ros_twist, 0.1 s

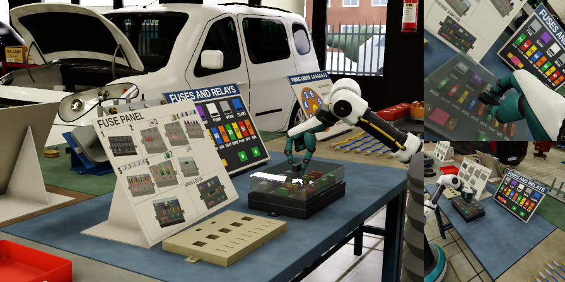R 446 -334 105, 3 -4 -100, 99 -16 4, 8, tips 17 35 125, 24 59 126, 8 58 126, -10 43 56, -22 42 51. Base. Camera 104 1147 457, 37 -91 -19, -93 -37 1

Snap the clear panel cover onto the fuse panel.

twist: {linear: {x: -0.007, y: 0.006, z: -0.001}, angular: {x: -0.02, y: -0.12, z: 0.13}}
gripper: {position: 0.000}
thumb: {thumb_x: 0.000, thumb_y: 0.000, thumb_z: 0.000}
index: {index_x: 0.000, index_y: 0.000, index_z: 0.000}
middle: {middle_x: 0.000, middle_y: 0.000, middle_z: 0.000}
ring: {ring_x: 0.000, ring_y: 0.000, ring_z: 0.000}
little: {little_x: 0.000, little_y: 0.000, little_z: 0.000}
cmd_vel: {linear: {x: 0.000, y: 0.000}, angular: {z: 0.00}}
